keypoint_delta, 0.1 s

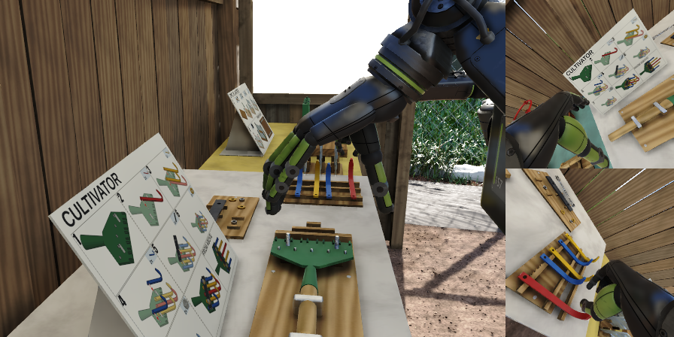R 270 329 1280, 1 95 33, -99 -4 15, 11, tips 15 29 124, 15 65 125, 6 43 74, -10 40 66, -22 39 59. L 83 178 480, 0 100 0, 99 0 -16, 96, tips 15 12 123, 21 -106 124, 4 -106 125, -13 -107 122, -28 -104 102. Base. Camera 451, 0 28 96, 100 1 0

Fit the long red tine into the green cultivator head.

R506524499504501500495501501t500500500i500500500m500500500r500500499l500500500 L500500500
